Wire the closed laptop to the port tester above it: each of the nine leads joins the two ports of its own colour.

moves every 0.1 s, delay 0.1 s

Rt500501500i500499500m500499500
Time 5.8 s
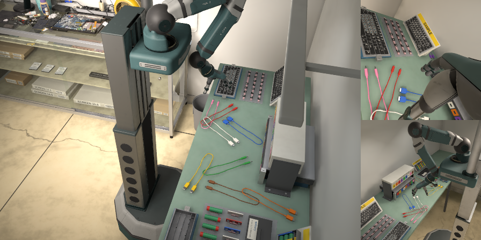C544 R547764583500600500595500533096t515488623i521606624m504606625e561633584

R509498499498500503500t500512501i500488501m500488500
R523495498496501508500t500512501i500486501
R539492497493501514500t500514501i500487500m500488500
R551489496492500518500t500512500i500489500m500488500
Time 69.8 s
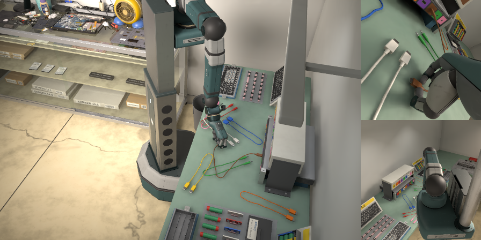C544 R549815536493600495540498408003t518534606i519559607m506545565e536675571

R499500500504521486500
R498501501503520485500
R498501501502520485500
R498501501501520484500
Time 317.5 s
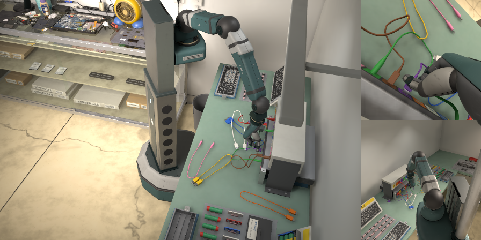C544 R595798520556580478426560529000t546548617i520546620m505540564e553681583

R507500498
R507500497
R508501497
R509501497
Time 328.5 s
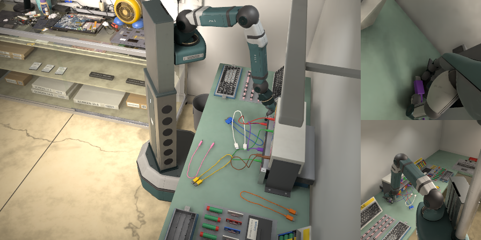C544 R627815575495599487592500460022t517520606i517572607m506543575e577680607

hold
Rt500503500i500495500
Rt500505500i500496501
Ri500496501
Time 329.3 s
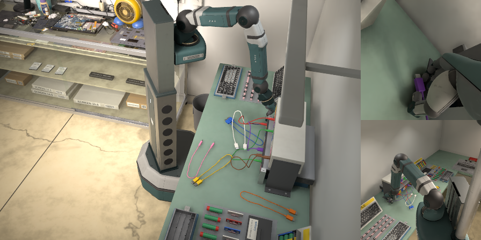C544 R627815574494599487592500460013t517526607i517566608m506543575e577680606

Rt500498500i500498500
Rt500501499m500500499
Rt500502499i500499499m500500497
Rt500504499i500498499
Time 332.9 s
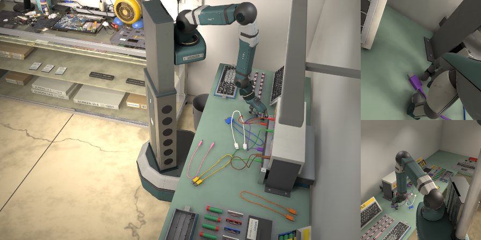C544 R607815587506600507573500431019t517523607i517570608m507544574e574675605

R500495500
R500489500
R499480501503503499500
R499474502506508499500
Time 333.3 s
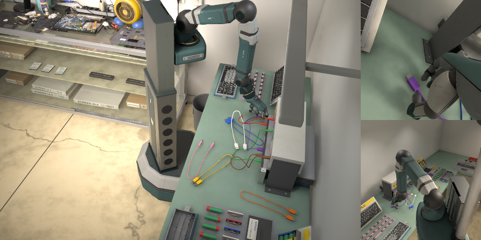C544 R607811587507599508571501430019t517523607i517570608m507544574e572671606

R498479503513516498500
R497489505518524498500
R497496507520528498500
R497498507519529498500
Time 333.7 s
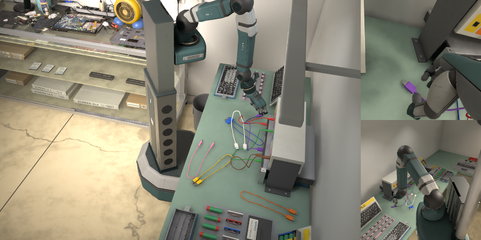C544 R606804591517594530542521412019t517523607i517570608m507544574e569664608

R496499507518529499500
R495499508518529500500
R495499508517530501500
R496498508516531502500
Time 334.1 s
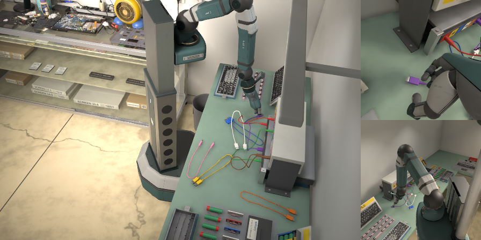C544 R605804594531585542507542409019t517523607i517570608m507544574e568662610

R496498509515531502500
R496499510514532503500
R496499510514532505500
R496498510513532506500
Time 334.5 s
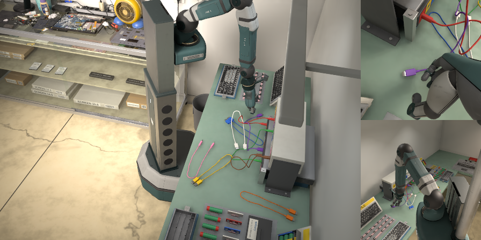C544 R603803598547578541465559427019t517523607i517570608m507544574e569660612

R496497511511532506500
R497497511509531507500
R498498510507527507500
R498498508505521506500
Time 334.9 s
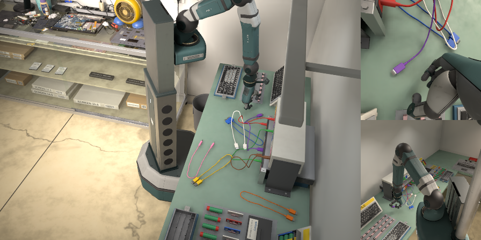C544 R602802603555579527431561462019t517523607i517570608m507544574e570658616

R499499505503512504500
hold
hold
hold
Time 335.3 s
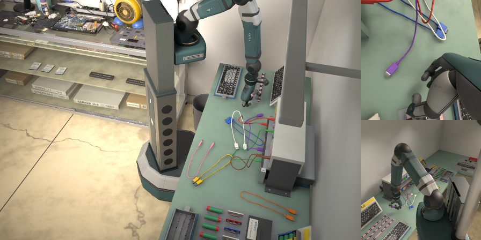C544 R602802603555580524427560468019t517523607i517570608m507544574e570658617

Rt509517503i504491504m499497490
Rt509521502
Rt509522500i504490503
Rt506521498i501490502
Rt505514499i500490501
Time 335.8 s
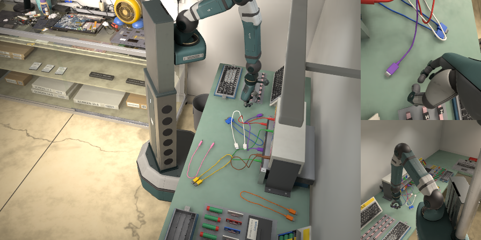C544 R602802603555580524427560468000t527547609i522559613m506541564e570658617

Rt504507501i499490501
Rt504503503i499490501
Rt503501504i499490500
Rt503500504i499490499
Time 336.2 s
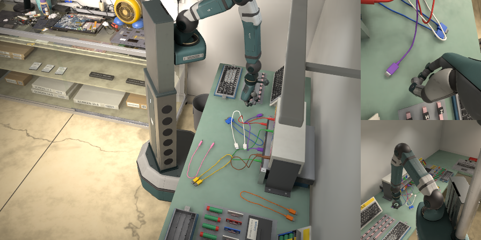C544 R602802603555580524427560468000t533551614i521551617m506541564e570658617

Rt503499504i499491500
Rt503498503i500495501
Rt503498503i501500503
Rt493498503
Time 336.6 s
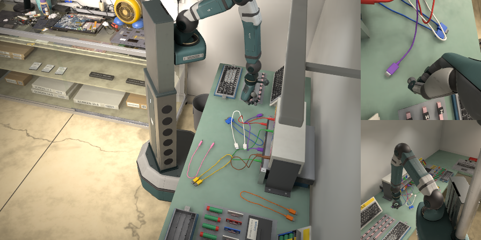C544 R602802603555580524427560468000t536549618i520543618m506541564e570658617

Rt503497501
Rt505497501
hold
Rt507498500
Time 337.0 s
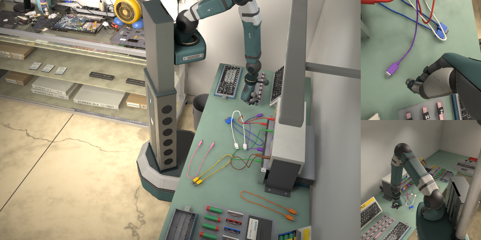C544 R602802603555580524427560468000t540546620i521545620m506541564e570658617

Rt507499499
Rt508500498
Rt508500498
Rt507501498
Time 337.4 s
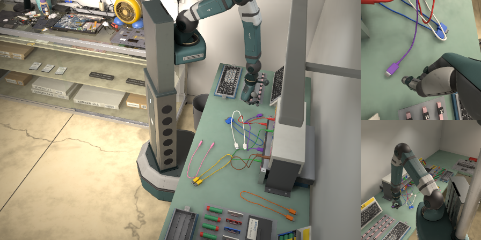C544 R602802603555580524427560468000t548545619i521545620m506541564e570658617

Rt505501498
hold
Rt501500499
hold
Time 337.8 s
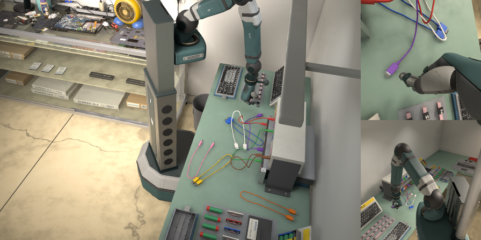C544 R602802603555580524427560468000t554546616i521545620m506541564e570658617

R500500499
R502503494
R504507488
R507511482
R508513480500499500500t500501500
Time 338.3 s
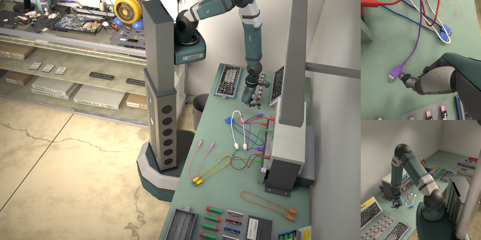C544 R604804599555580524427560468000t555545616i521545620m506541564e571661614

R506515483
R504515489
R503513495
R501510499
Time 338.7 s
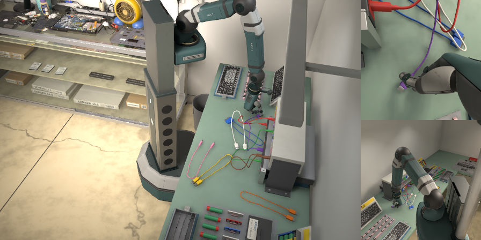C544 R606811594555580525427560467000t555546616i521545620m506541564e573668610

R500507500
R499505500
hold
R500501500
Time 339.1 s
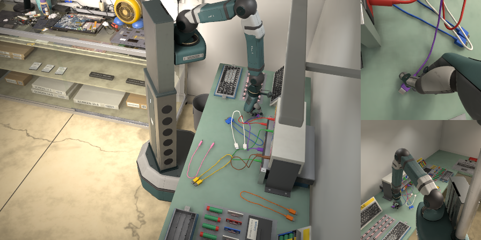C544 R606813594555580525427560467000t555546616i521545620m506541564e574670609

Ri499501500
hold
Rt487505502
Rt486505502
